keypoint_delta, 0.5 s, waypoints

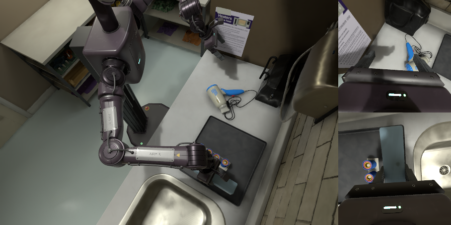R 95 902 113, 29 94 -19, -54 0 -84, 50. L 189 756 736, 64 77 -9, -15 0 -99, 110. Base. Camera 1907, -11 89 45, 99 12 0

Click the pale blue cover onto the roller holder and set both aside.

R510492593494501488500501508 L500500500 B500500500
